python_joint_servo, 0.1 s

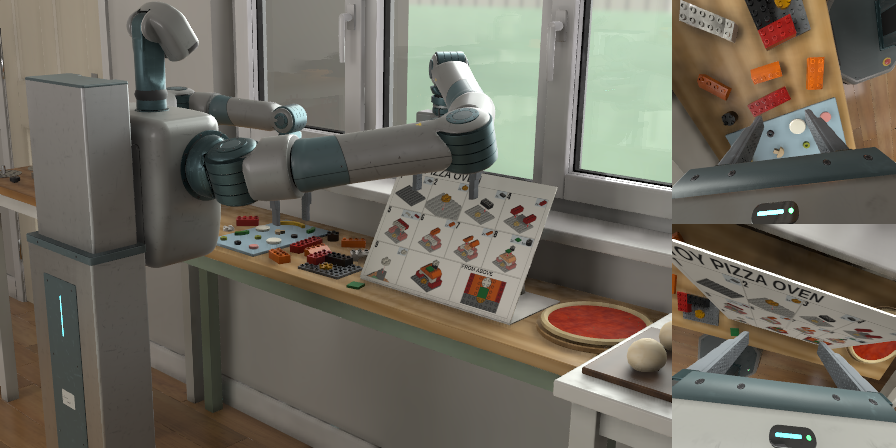R joints 107 60 -87 107 -76 105 -139, 543 -374 242, 0 0 -100, 13 -99 0, 128. L joints 93 33 -93 111 92 -88 -25, 555 124 82, 0 -1 -100, -98 22 0, 78. Torso joints 559. Base. Camera -1017 -1534 692, 70 67 -26, 69 -72 0
right.servo_j([1.873, 1.049, -1.510, 1.859, -1.329, 1.831, -2.424])
right.gripper.move(0.128)
left.servo_j([1.623, 0.583, -1.616, 1.934, 1.604, -1.532, -0.441])
left.gripper.move(0.078)
torso.move(0.559)
base.move(0.000, 0.000, 0.000)

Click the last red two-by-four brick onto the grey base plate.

right.servo_j([1.874, 1.048, -1.510, 1.857, -1.329, 1.833, -2.424])
left.servo_j([1.620, 0.712, -1.614, 1.902, 1.602, -1.543, -0.733])
